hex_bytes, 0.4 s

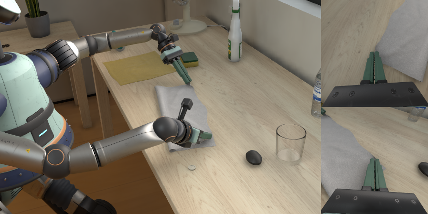R 95 722 1071, 54 55 64, 77 1 -64, 2. L 57 720 1461, 47 69 -55, -76 0 -65, 1. Camera 745, -3 50 87, 100 7 0

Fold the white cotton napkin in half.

801811804800800800FFF804800806800800800FF2
